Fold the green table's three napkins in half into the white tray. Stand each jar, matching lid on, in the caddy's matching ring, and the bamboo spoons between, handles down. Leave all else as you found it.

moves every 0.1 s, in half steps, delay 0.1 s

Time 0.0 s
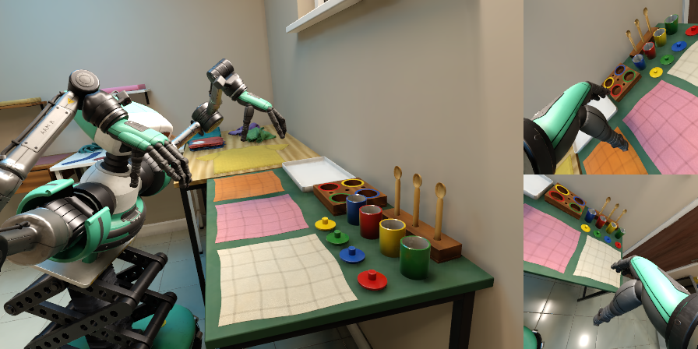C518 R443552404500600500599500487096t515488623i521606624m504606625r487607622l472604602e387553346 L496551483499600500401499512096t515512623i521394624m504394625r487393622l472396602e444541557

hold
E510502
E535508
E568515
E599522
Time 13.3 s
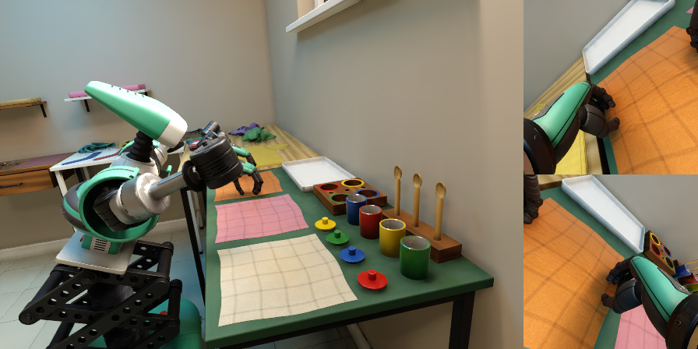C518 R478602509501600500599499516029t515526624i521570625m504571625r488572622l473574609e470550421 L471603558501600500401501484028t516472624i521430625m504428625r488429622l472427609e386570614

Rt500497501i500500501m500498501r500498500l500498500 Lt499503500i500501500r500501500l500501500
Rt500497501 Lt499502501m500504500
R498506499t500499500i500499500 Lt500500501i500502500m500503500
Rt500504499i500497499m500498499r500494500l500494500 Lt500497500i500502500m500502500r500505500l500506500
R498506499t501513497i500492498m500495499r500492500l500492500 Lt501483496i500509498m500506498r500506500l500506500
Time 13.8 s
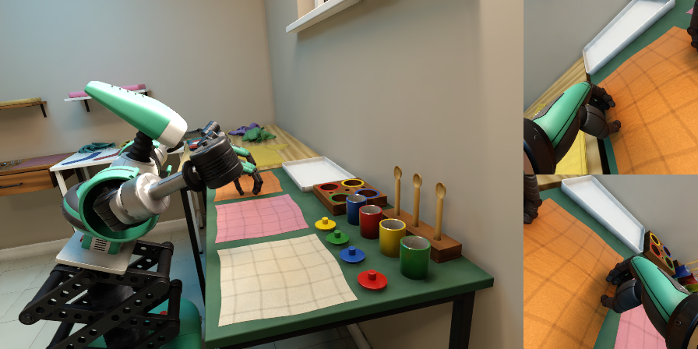C518 R479602509501600500599499516029t515525624i521569626m504570626r488570622l472572609e470550421 L471603558501600500401501484030t515475624i521431625m504428626r488430622l472428609e386570614

Rt502519495i500489497m500493498 Lt502472490i500515496m500510497l500506500
Rt502519494i500490497 L500506500500500500500t503471489i499515495m500511497r500503500
Rt502519493i500490497m501491498r500498500l500498500 Lt502481492i499511497m500510498r500503500l500503500
Rt498487504i500506502m500502501r500502500l500502500 Lt501494498i500506498r500504500l500503500
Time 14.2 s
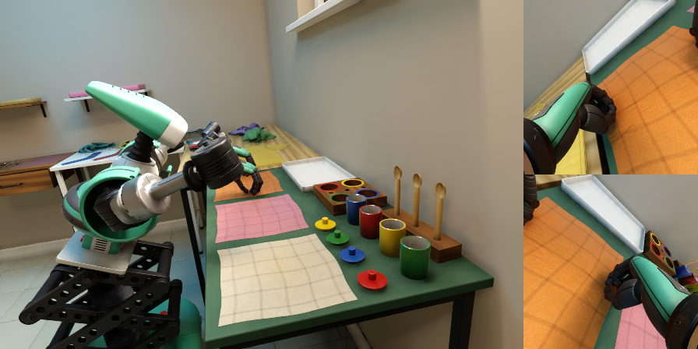C518 R479603509501600500599499516003t517544619i521557623m504566624r488562622l472564609e470550421 L471604559501600500401501484000t517451617i521443622m504436623r488436622l472434609e386570614

R497504501t498490504i500505502m500501501r500499500l500499500 L498504499t499519508i501494503m500498503r500499500l500499500
Rt498486505i500506502r499500500l500501500 Lt499518507m500496503r499500500l500499500
R500506500i500502501m500498501r500499500l500499500 Lt499512505r500502500l500502500
Ri500502501m500497501 L501508498t499507502i500496502m500499502r500501500l500501500
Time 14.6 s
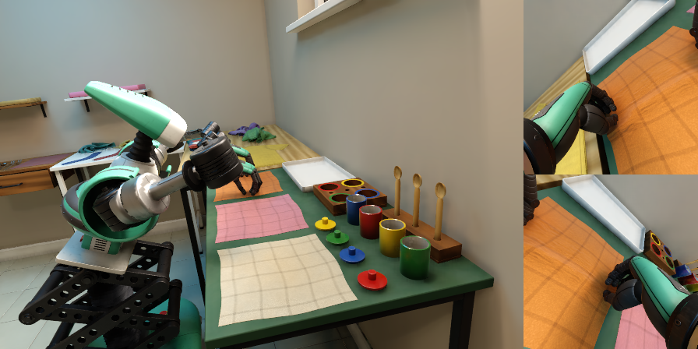C518 R478602509501600500599499516013t515535623i521560624m504565624r487562622l472564609e470550421 L471604558501600500401501484008t516463623i521441624m504439624r487437622l472435609e385570614

Ri500503501m500500501 Lt499507502
Rt501508498i500497500m500499500r500498500l500498500 Lt499508502i500495502
Rt502520493i500491497m501496498 L500508500t499509502
Rt503528488i500486495m501493498r500498500l500498500 Lt499506502i500497501m500500501r500501500l500502500
Rt503526486i499483493m500492497r500498500l500498500 L500506500t500499500i500501500m500501500r500507500l500507500
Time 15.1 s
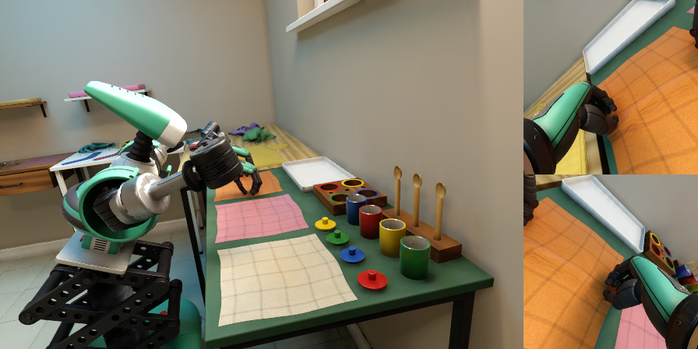C518 R479602509501600500599499516006t516541622i521560625m504563624r488561622l472563609e470550421 L471603558501600500401501484009t515464624i521441625m504440625r488438622l472436609e386570614

Rt499485506i500505502m500503502r499500500l501500500 Lt500494498i500503499m500501499
R502500501500500500500t499485506i500503501m500504502r500499500l500499500 L500500500500500500500t501490497i500506498m500503499
Rt501498502i500495499m500500501r500498500l500498500
Rt503520491i500488496m500494498r500497500l500497500 Li500504499
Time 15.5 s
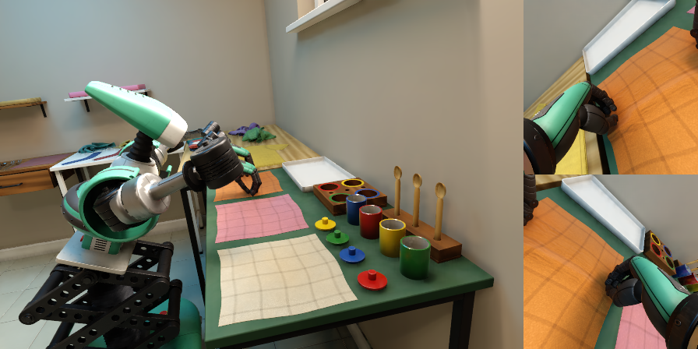C518 R479602509501600500599499516002t515542622i521558624m504561624r487560622l473562609e470550421 L471603559501600500401501484003t515460622i521443624m504441624r488445622l472442609e386570614

Rt504528486i499486494m500492497 Lr500501500l500501500
R498500499i499488495r500498500l500498500 Lt500497499i500502500m500501500
R498498499t500483505i500506502m500505503r500504500l500505500 L500496500t500498500
R500490500t500482505i500506502l500505500 L500490500t500503501i500499500m500499500r500497500l500498500
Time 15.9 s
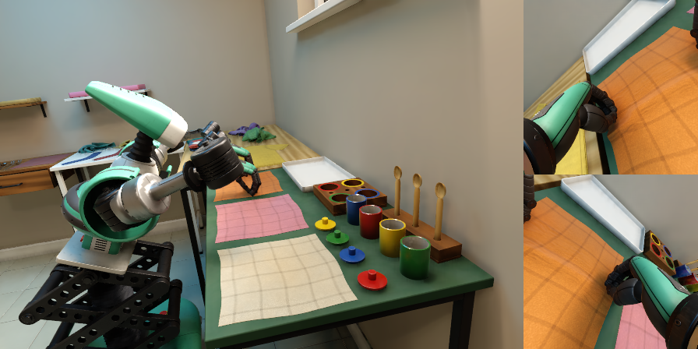C518 R479603509501600500599499516000t515550619i521557624m504555622r487557622l472559609e470550421 L471603559501600500401501484000t516456622i521445624m504443624r488446622l472443609e386570614

R500484500t500480505i500510502m500508502r500507500l500507500 L500484500t499511502i500493501m500494501r500492500l500493500
R497484501499500502500i500505501r500505500 L498482499t499514502i500491501m500493501r500491500
R496488500i500502500l500503500 L498484499t500510502i500493501m500495501l500493500
R496492500500500500500t500494500i500503499m500505500r500505500l500505500 L498490499t500510501i500492500m500493500r500492500l500491500
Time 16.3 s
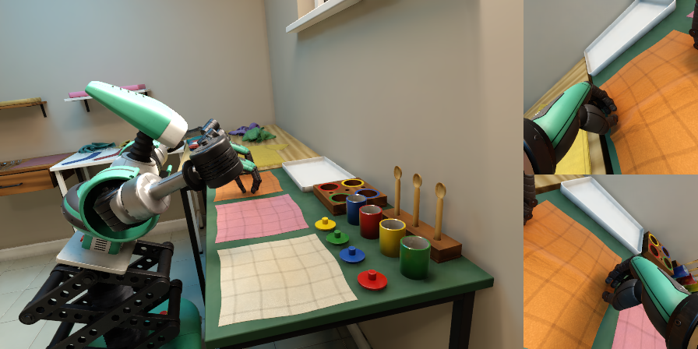C518 R479600509500600500599500516018t515531624i521565626m504563625r487563622l472565609e470549421 L471601558501600500401501484011t515465623i521439625m504439625r488439622l473438609e386570614

R498494499501500498500t500496500i500502500l500504500 L498494499t500505500i500496500m500496500r500496500l500494500
R498496499t500492500i500507500m500508500r500508500l500508500 L498494499501502498500t500509500i500492500m500492500r500492500l500491500
R496496498501500498500t500497500i500503500m500503500r500503500l500503500 L498494499t500503500i500498500m500498500r500497500l500497500
R496496498t500493500i500507500m500507500r500507500l500507500 L497496501501500498500t500507500i500493500m500493500r500493500l500493500
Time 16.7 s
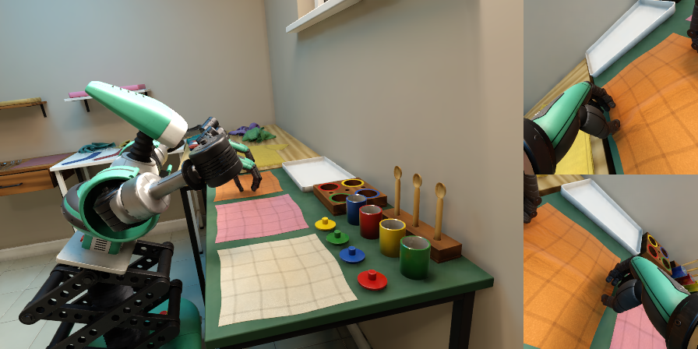C518 R478599509501600500599499516027t515526625i521568626m504568625r487569622l472571609e470549421 L471599558501600500401501484027t515474624i521432625m504432625r488432622l473430609e386569614

Rt500498500i500502500m500502500r500502500l500502500 L497496501t500503500i500497500m500497500r500497500l500497500
R498498499501500498500t500493500i500507500m500507500r500507500l500507500 L498496499t500508500i500492500m500491500r500492500l500492500
Rt500497500i500503500m500502500r500502500l500503500 L498498499501500498500t500503500i500497500m500497500r500497500l500497500
R498498499t500492500i500508500m500507500r500507500l500507500 L498498499t500508500i500493500m500493500r500493500l500493500
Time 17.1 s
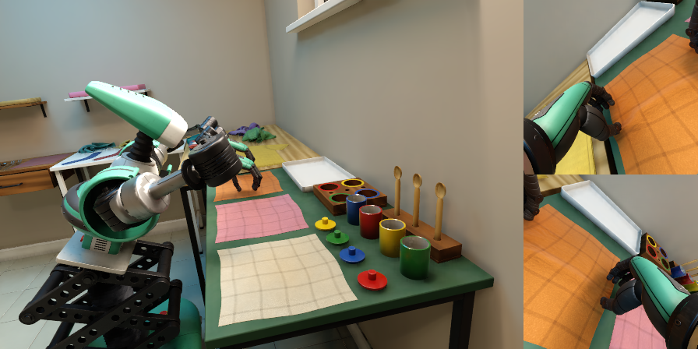C518 R478598508502600501599498516038t515520625i521574626m504574625r487574622l472576609e470548420 L470598559502600501401502484039t515480624i521426625m504426625r488426622l473423609e386569614

R498498499499500497500t501497500i500502500m500502500r500502500l500502500 Lt500503500i500497500m500498500r500497500l500498500
Rt501493500i500507500m500507500r500507500l501505500 L498498499499500497500t500508500i500492500m500493500r500492500l500493500
R497500501t500498500i500502500m500503500r500503500l501502500 Lt500503500i500497500m500497500r500497500l500498500
Rt500493500i500507500m500508500r500508500l500508499 L498500499t500508500i500493500m500492500r500493500l500493499
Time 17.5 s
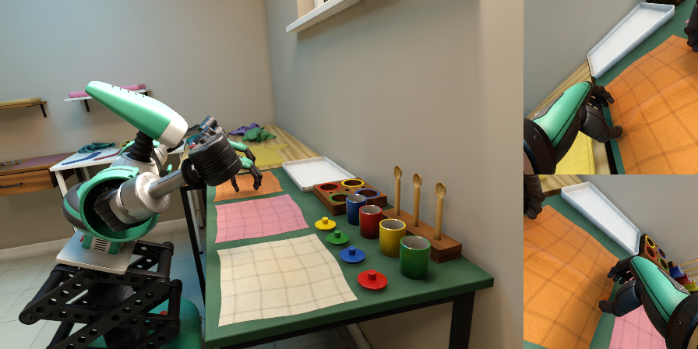C518 R478598508503600500599497516050t515514625i521580626m504579625r487580622l472582610e470548421 L470598558504600501401504484052t515486624i521420625m504420625r488419622l473417610e385569614

R500500500501500498500t500497500i500502500m500503500r500503500l500503500 Lt500503500i500498500m500497500r500498500l500498500
Rt500492500i500507500m500507500r500507500l500504500 Lt500507500i500493500m500493500r500493500l500493499
Rt500492500i500508500m500507500r500507500l501504499 Lt500507500i500493500m500493500r500493500l500494498
R498498499l500505499 Li500494500m500494500l500495499
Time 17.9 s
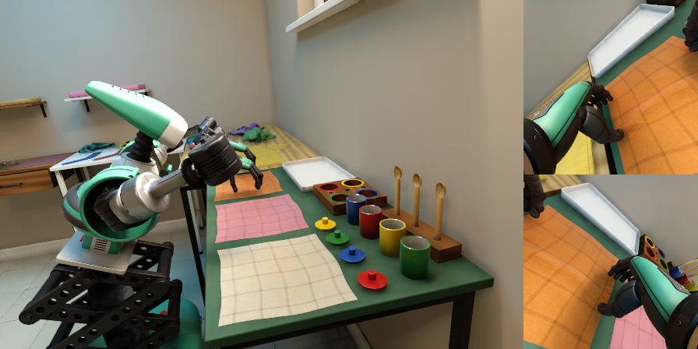C518 R478598508504600501599496516062t515508625i521585626m504586625r487586622l472588609e470548421 L470598558504600500401504484064t515493624i521414625m504414625r488414622l472411609e384569614

Rl500504498
hold
hold
R500504500l500499501 L500506500
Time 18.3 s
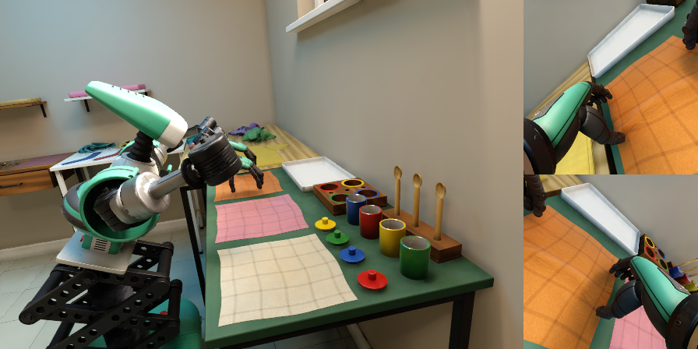C518 R477598508504600501599496516075t515502625i521592626m504592625r487592622l473593608e470548421 L470598558504600500401504484076t514499624i521408625m504408625r487407622l473408608e384569614

R502510501 L500512500
R502514501l500499501 L500516500
R502512501l500501500 L500514500
R502512501 L500514500
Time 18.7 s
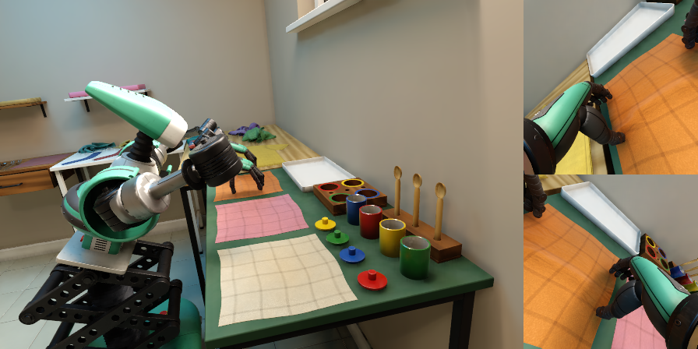C518 R478599509504600501599496516076t515501625i521592626m504592625r487592622l472592608e470549421 L470600558504600500401504484076t514499624i521408625m504408625r487407622l473408608e384570614

R502510501 L500514500501500498500
R500508500 L500510500
hold
hold
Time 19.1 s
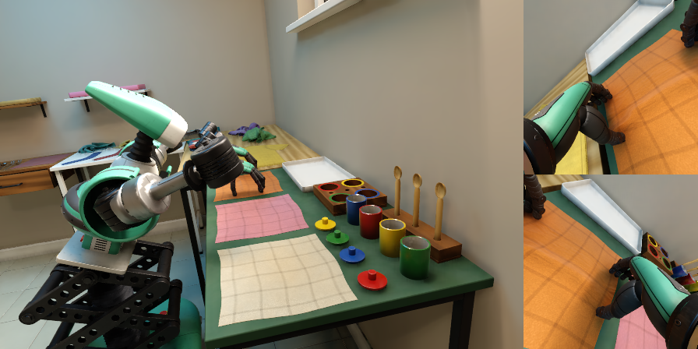C518 R478602509504600501599496516076t515501625i521592626m504592625r487592622l472594608e470550421 L470603558505600501401505484076t514499624i521408625m504408625r487407622l473408608e383571614

hold
L500500500
R501504498 L500504500
R501506498 L500508500
R500510500 L500510500
Lt501499500
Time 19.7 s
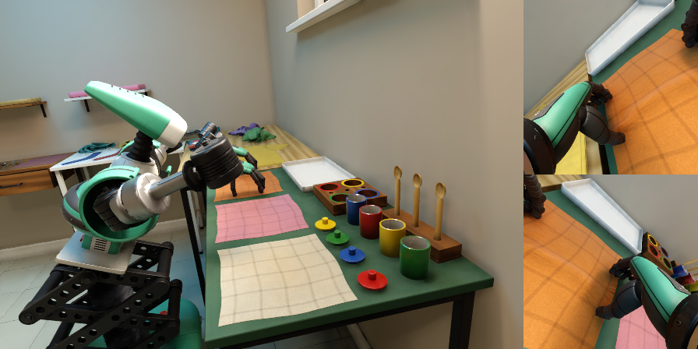C518 R478602509504600501599496515076t515501625i521592626m504592625r487592622l472594608e470550421 L470603558505600501401505484076t514499624i521408625m504408625r487407622l473408608e383571614

hold
hold
L500508500
Ri500501500r500497500l500497501 Lt501496501i500501500m500501500r500505500l500502501
R498506499t500505500i500498500m500498500r500495500l500496502 L500506500t501491501i500504500m500502500r500506500l500503501
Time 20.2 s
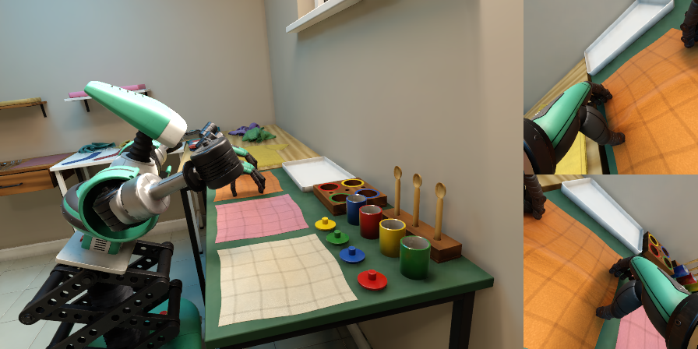C518 R478602509503600501599497515076t515501624i521592626m504592625r487592622l472594608e471550421 L470603558504600501401504484076t514499624i521408625m504408625r487407622l473408608e384571614

Rt500502500i500499500r500499500l500499500 Lt501485501i500506501m500504500
Rt500503500m500499500r500497500l500498501 Lt502483500i500507501m500504500
Rt500509500i500496500m500497500r500497500l500498500 Lt502483500i500505500r500501500l500501500
R503508499t500502500i500501500m500499500r500499500l500502500 Lt502500500i500497499m500499500r500497500l500497499
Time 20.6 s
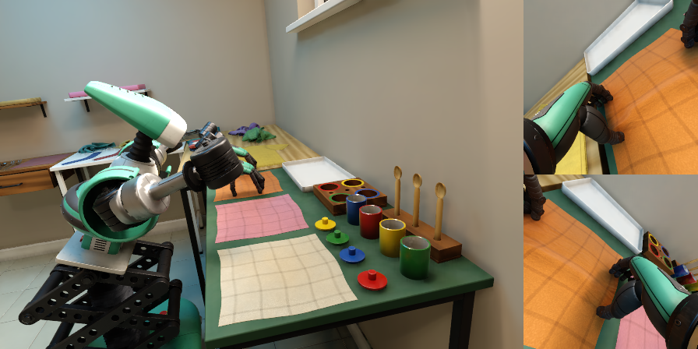C518 R478602509503600501599496515073t515503624i521591626m504591625r487590622l473589609e471550421 L470603558504600501401504485069t514497624i521414626m504411625r488413622l473411609e384571614

Rt500507500i500498500m500498500r500498500l500499500 Lt501499500i500497499m500501500r500501500l500501500
Rt500503500m500498500r500501500l500501500 Lr500499500l500499500
Rt500506501i500499500m500499500r500498500l500497500 Lt501498500m500501500
R502508501t500512501i500497500m500497500r500497500 Lt502497500
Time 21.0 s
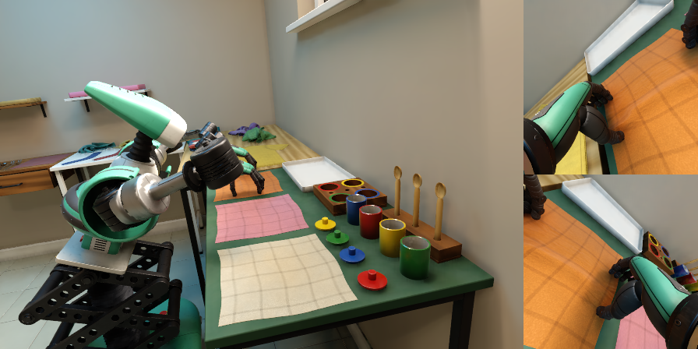C518 R478602509503600501599497516071t515502624i521590626m504588625r487587622l472589609e471550421 L470603558504600501401504484069t514496624i521412625m504412625r488413622l473411609e384571614

Rt500506500i500497499m500497500r500498500l500499500 Lt501498500i500501500r500503500l500504500
Rt500501500i500497500 Lt501493500i500504500m500502500r500506500l500507500
Rt500504500i501500500m500499500r500497500l500497500 L502508501t501488500i500506500m500503499r500506500
Rt501511501i500497501m500497500r500496500l500495500 Lt502482500i500508500m500505500r500504500
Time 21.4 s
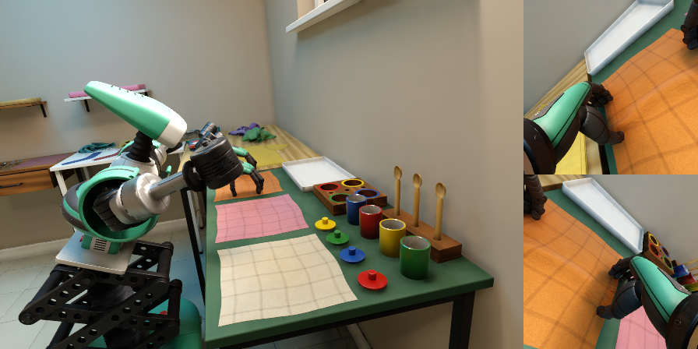C518 R478602509503600501599497516068t515503624i521586625m504585625r487585622l472588609e471550421 L470603558504600501401504484068t514496624i521414625m504413625r488415622l473415609e384571614

Rt500503500i500499500m500500501r500501500l500501500 Lt502481500i500507500m500505500r500503500l499502500
Rt500508501i500497500m500499500r500498500l500499500 Lt501496500i500497500m500500501r500496500l500497500
Rt501513500i500495499m500498499r500498500l500498500 Lt502499500m500498500
Rt501518500i500493500m500496499r500496500 Ll500496500
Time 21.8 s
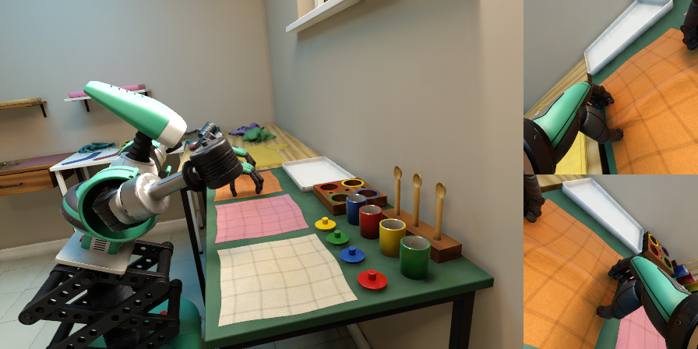C518 R478602509504600501599496516066t515503624i521585626m504584626r487583622l472586609e471550421 L469603558504600501401504485057t514491624i521421625m504418625r488419622l472417609e384571614

Rt500504500i499500500m500499500r500502500l500502500 Ll500498500
Rt500505500i500504500m500503500r500505500l501502500 Lt502497501
Rt500505500i500498500m500499500r500498500l500498500 Lt501495500i500501500m500501500r500505500l500505500
Rt501511500i500493499m500497500r500492500l500493500 Lt501491500i500504500m500502500r500507500l500506500
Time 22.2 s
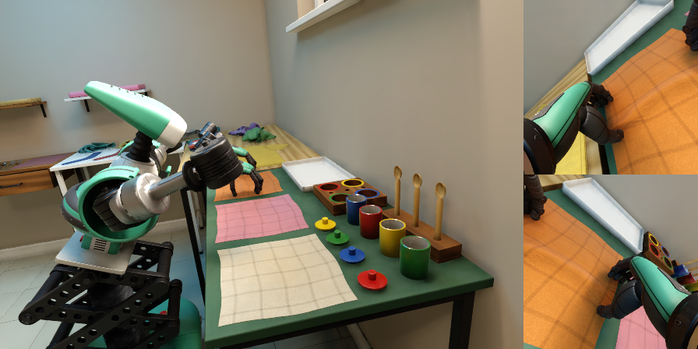C518 R478602509503600501599497516063t515504624i521582625m504582625r487583622l472585609e471550421 L470603558504600501401504484063t514493624i521415625m504415625r488414622l473413609e384571614

Rt500507500i500499500m500499500r500499500l500501500 Lt501485500i500507500m500503500
Ri500499500m500500501r500500499l500501500 Lt502482499i500507500m500504500l500502500
Rt501512500i500498500m500499500r500497500l500497500 Lt502485500r500502500l500502500
Rt500506501i500498500m500499500r500497500l500497500 Lt502483498i500505499m500504499r500503500l500503500
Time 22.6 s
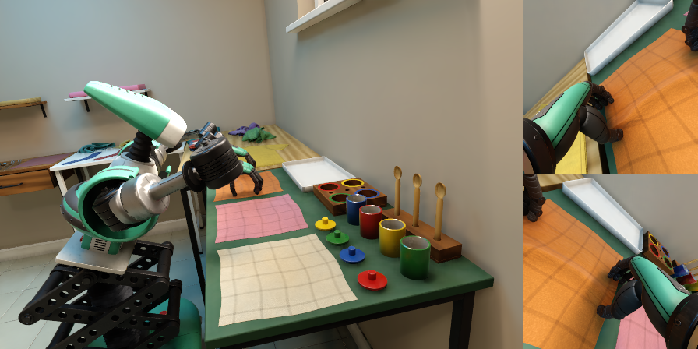C518 R478602509503600501599496516061t515504624i521579625m504581625r487580622l473583610e471550421 L469603558504600501401504485055t514490624i521422625m504418625r488421622l473419609e384571614

R504508500t501512501i500496500m500497500r500495500l500495500 Lt501499500i500497500m500501500r500498500l500498500
Rt500504500i501500500m499500500r500503500l500503500 Lt501500500
Rt501510500i500497500m500499500r500497500l500497500
Rt501516499i500496499m500498499
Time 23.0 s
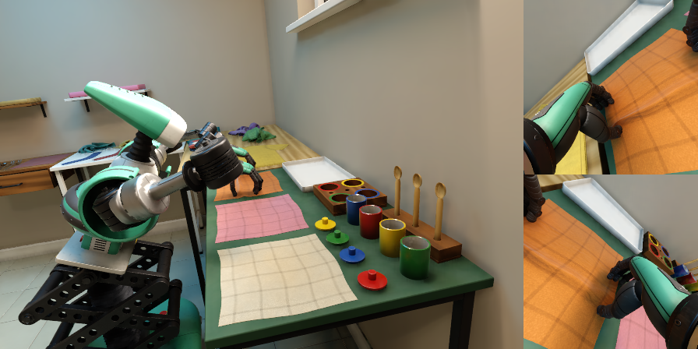C518 R478602509503600501599497516058t515504624i521575625m504579625r487576622l472578610e471550421 L470603558504600501401504484050t515486624i521422625m504420625r488421622l473418609e384571614

Rt501520499i500494499m500497499
Rt500505500i500500501m500499500r500504500l500504500
Rt500509500i500498500m500498500r500499500l500499500 L502510501t501498500i500501500r500505500l500505500
Rt500505501i500502501m500501501r500502500l500502500 Lt501493500i500503500m500502500r500506500l500506500
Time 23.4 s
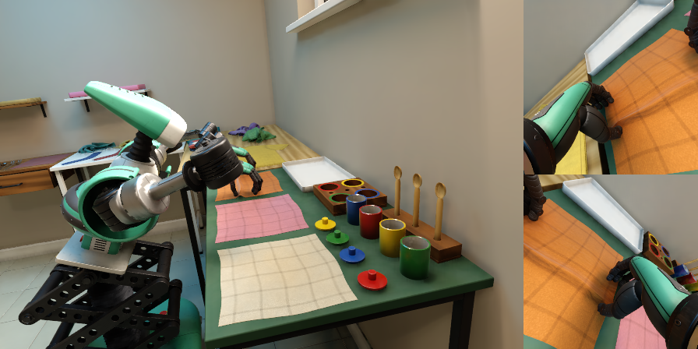C518 R477602509503600501599497516051t515509624i521571625m504577624r487574622l472577610e471550421 L470603558505600501401505484051t514486624i521420625m504420625r488419622l473417609e384571614

Rt501511500i500498499m500499500r500495500l500494500 Lt501488499i500506500m500503500
Rt501517499i500496499m500498500r500496500 Lt501484498i500507499m500504499
Rt500504500i500499500m501500500r500499500l500499500 Lt501487499r500502500l500502500
Rt501509500i500498500m500499500r500497500l500497500 L504508502t502485498i500505499m500504499r500503500l500503500
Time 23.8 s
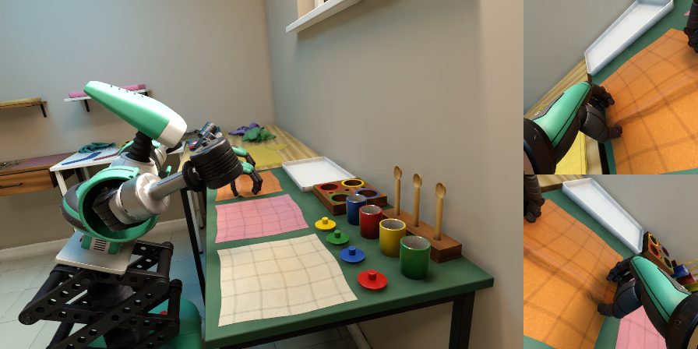C518 R477602509503600501599496516049t515509624i521570625m504577625r487572622l472574610e471550421 L470603558504600501401504485044t514484624i521425625m504423625r488425622l473423609e384571614

Rt500503500i500506501r500504500l500504500 Lt502487498i500504500m500504500r500504500l500503500
Rt501509500i500499500m500499500r500498500l500498499 Lt501502501i500497501m500500501r500498500l500498500
Rt501515499i500497500m500498500r500497500l500498499 L504508502t500507501
Rt501520498i500492498m500497499 Lt500510502
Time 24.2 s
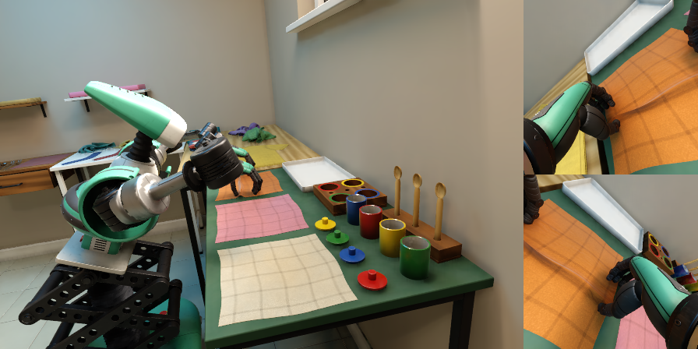C518 R478602509503600501599497516050t515509624i521572625m504576625r487573622l472575610e471550421 L470603558504600501401505484031t515474623i521430625m504427625r488428622l473426609e384571614

Ri500494499l500498500 Lt499510501
Rt500504500i500502500m500500501r500505500l500505500 L500510500t499511501
Rt500503500i500510501m500502501r500507500l500506500 Lt499512501
Rt500503501i500510501 Lt499512502
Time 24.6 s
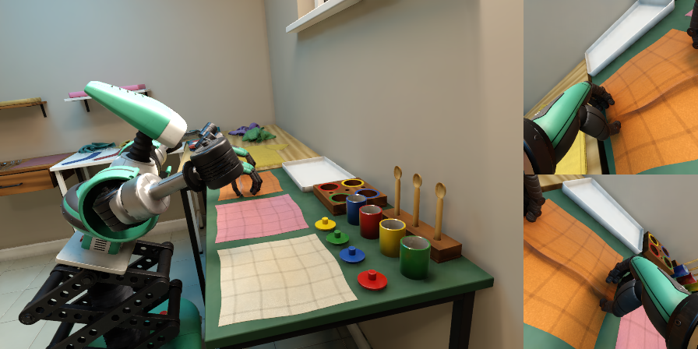C518 R478602509503600501599497516037t515517624i521565624m504573624r487570622l472572609e471550421 L470603558505600501401505484036t515477623i521425625m504425625r488425622l473423609e384571614

Ri500506501 Lt499513502
Lt499514502
Rt501505500
R506508501 L500512500t499515501
R513508502t501506500 L502510501t499516501
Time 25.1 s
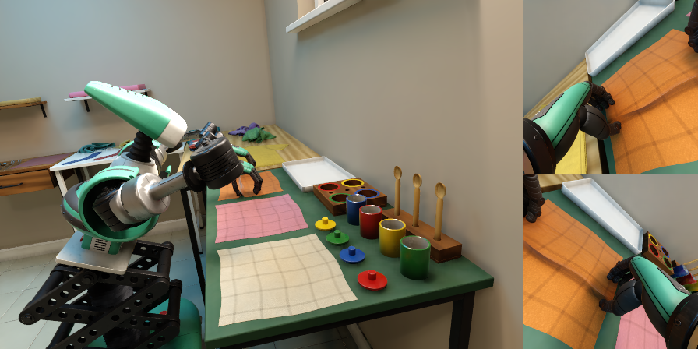C518 R478602509504600501599496516044t515516625i521575625m504575625r487576622l472577609e471550421 L471603558505600501401505484037t515477624i521425625m504425625r488425622l473423609e384571614

R518508504 L504510502t499516500
R520508505t501509499 L505510503t499516500
R522506504t501512499 L505510503t499515500
R522506504t501513499 L505508503
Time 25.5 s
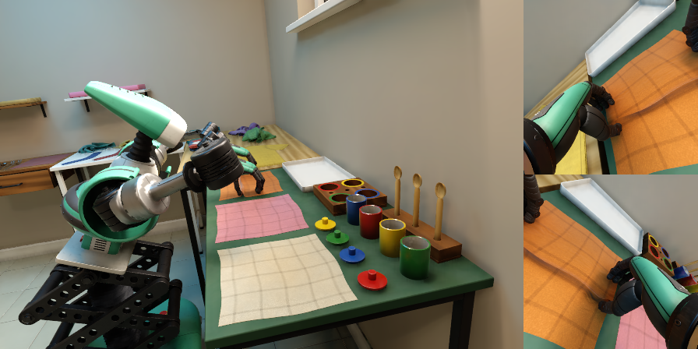C518 R480602509503600501599497516047t515513625i521575625m504575625r487576622l472577609e471551421 L472603559505600501401505484042t515482624i521425625m504425625r488425622l473423609e385571614

R518506504t500506499i500498500m500499500r500495500l500496500 L504510502t499503500r500504500l500503500
R513506502t501509499i500495500m500497500r500493500l500494500 L504510502t500494500i500503500m500501500r500506500l500506500
R510506503t500502500i500496500m500496500r500497500l500497500 L504508502t500488499i500505500m500503500
R510506503t500507499i500498500m500499500r500497500l501497500 L505508503t501483498i500507499m500504499l500503500
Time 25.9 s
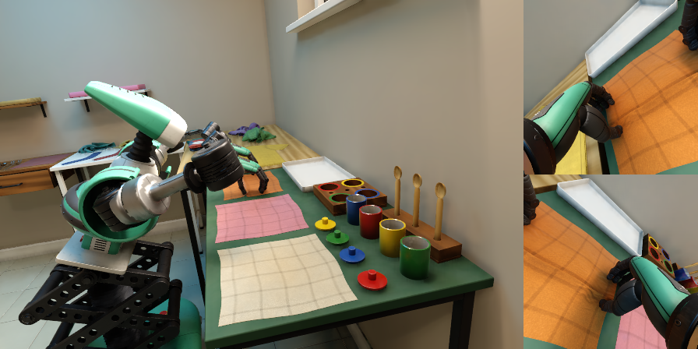C518 R483602509504600501599496516042t515516625i521573626m504574625r487572622l472574609e471551421 L473603559505600501401505484045t515485624i521426625m504425625r488428622l473425609e386571614

R510506503t500502500i500498500m500498500r500499500 L508508502t500486498i500504499r500502500l500502500
R508506502t501505500m500499500r500496500l500496500 L510508503t501485497i500505499m500504499r500503500l500503500
R508506502t501510499i500496499m500498500r500496500l500496500 Lt501491499m500503500r500504500l500504500
R508506502t501503500i500497500m500496500r500498500l500499500 L507506504t501490498i500504499m500504500
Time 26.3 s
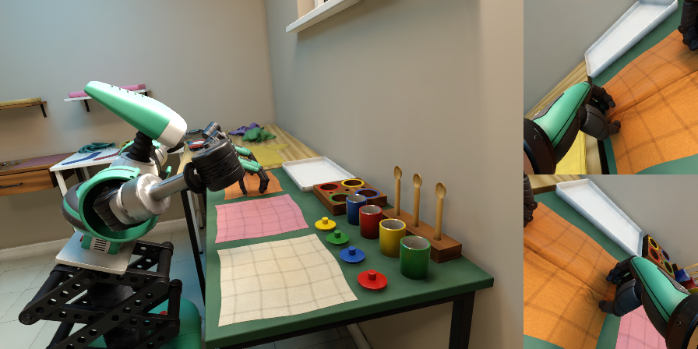C518 R484602510504600501599496516041t514514625i521570626m504571625r487569622l473571609e471551421 L474603559504600501401504484029t515475623i521432624m504429624r488432622l473430609e387571614

R510506503i500496500m500495500r500498500l500498500 L508506502t501492499i500504500m500503500r500503500l500503500
R510506503m500495500 L508506502t500492499i500504500m500503500l500503500
R508506502i500496500m500495500r500497500l500496500 L508506502t500493499m500503500r500503500
R508506502t501508499i500499500m500500499r500495500l500495500 L508508502t501493499i500504500m500504500r500503500l500503500
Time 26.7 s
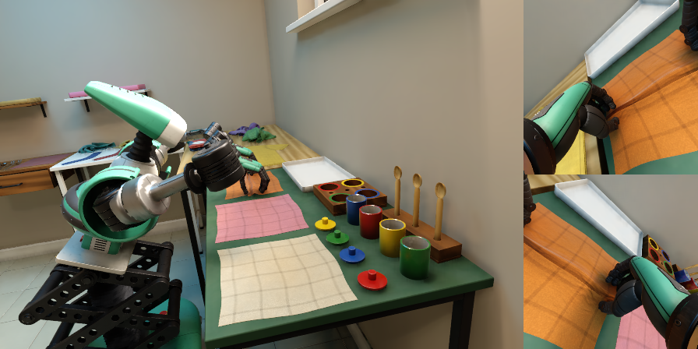C518 R485602510504600501599496516039t514512625i521566625m504567625r487566622l472568609e471552421 L475603559505600501401505484017t516468622i521437624m504433624r488435622l473434609e387571614

R508506502t501513498i500497499m500500499 L508508502t501492498i500504499r500504500l500503500
R510506503t501505499i500497500m500496500 L509508504m500503500l500503500
R510506503t501507500i500498500m500498501r500497500l500497500 L509508504t501492498i500503499m500503500r500503500l500503500
R508506502t500502501i500500501m500500501l500498500 L508506502l500503500
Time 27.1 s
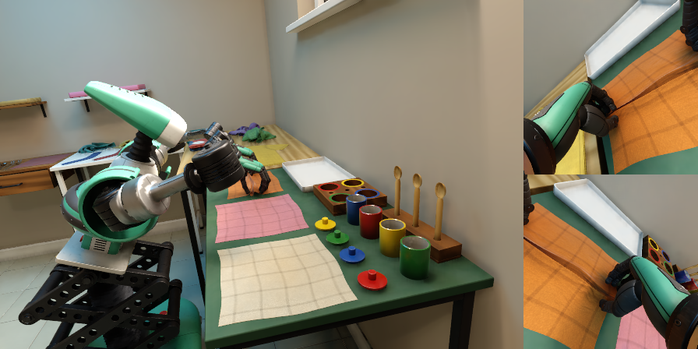C518 R486602510504600501599496516032t515516624i521562625m504565625r487561622l472563609e471552421 L476604559505600501401505484009t516464622i521442623m504437624r488439622l473437609e388571614

R508506502t500503500i500496500m500497500r500496500l500496500 L508506502m500502500r500502500
R508506502i500495500m500495500 L510508503t500494499i499502500r500502500l500502500
R509506500i500494500r500494500l500496500 Lt500493498m500502499
R509506500i500495500m500495500r500494500l500496500 L507508504i500503500l500501500
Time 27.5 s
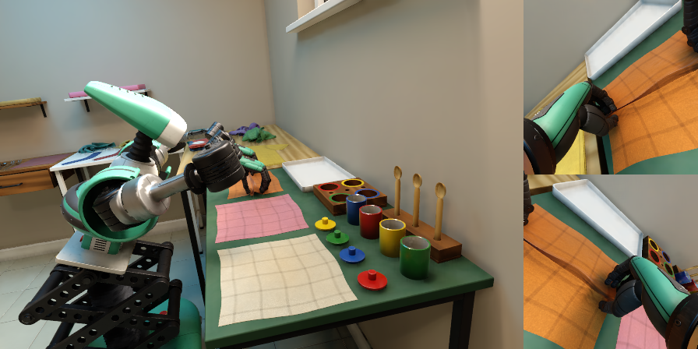C518 R487602510504600501599496516032t514513625i521559625m504561625r487557622l472559609e471552421 L477604559505600501401505484007t516463622i521443623m504440624r488442622l473440609e389571614

R508506502i500495500m500495500r500494500l500495500 L507508504t501492498m500502500r500502500l500502500
Rt500506500i500494500m500495500r500494500l501495500
R506506501i500494500m500495500r500495500l501495500 Li500503499m500502500
Ri500494499m500495500l501495500 Lt501492498i500504499r500501500l500501500
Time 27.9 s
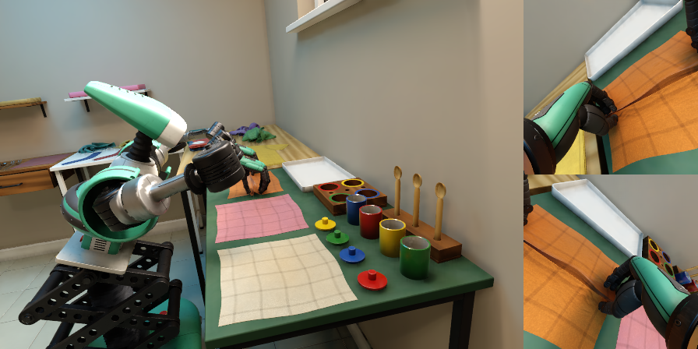C518 R488602510504600501599496516027t514512624i521553626m504555625r487550622l472554609e471552421 L477604559505600501401505485005t516462622i521444624m504441624r488444622l473442609e389571614

R504508500i500495499m500495500 Lt501491498r500501500l500501500
R504508500m500495500l500498500 Lm500502499
Rt501516499m500499499 Li499504499r500502500l500501500
Rt501523497i499496498m500497498 Lt501490497m500503500l500501500
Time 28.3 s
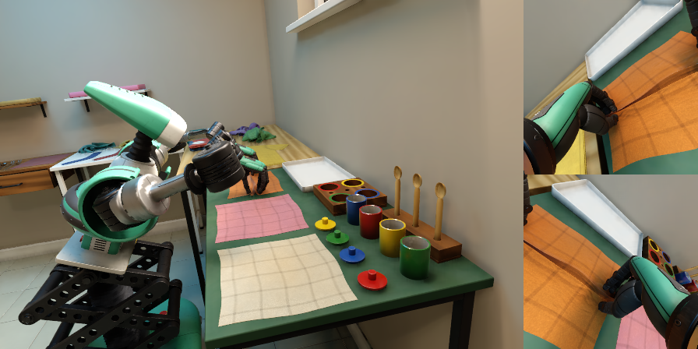C518 R488602510504600501599496516021t515511625i521546624m504549626r487547622l473549609e471552421 L477603559505600501401505485004t516462623i521444624m504442624r488445622l473443609e389571614

Rt502527496i499494498m500497498 Li499505499
Rt502523496m500496499 Ll500501500
Rt502517497m500496499 Lm500503499r500502500l500502500
Rt501516497 Lt501489497i500506498
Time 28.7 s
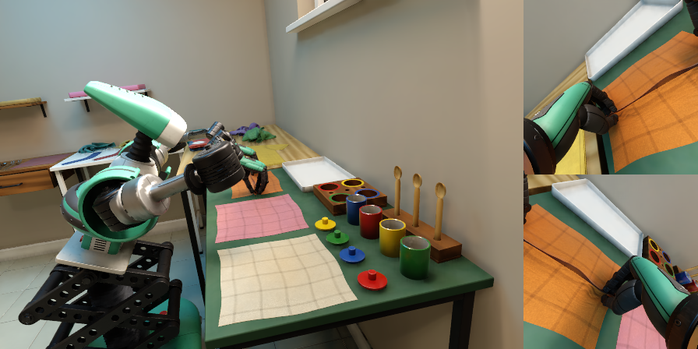C518 R488602510504600501599496516004t515525624i520543623m504546624r487547622l472549609e471552421 L477603559505600501401505485003t516462623i520445625m504443625r488446622l473444609e389571614

Lm500503499
R506506501500500500500m501498499 L504510502
R504506500t501514498i500499500m501501500r500503500l499503500 L504510502499500502500t500492497i500503498m500502499r500499499l499499500
R500508500499500502500t501512499i500506501m500507501r500507500l499505500 L504510502500500504500t500498499i500499500m500499500r500495499l499495500
R498508499498500504500t500504500i500517502m500515501r500512500l499515501 L504510502500500504500t499507501i500492501m500494501r500492499l500492500
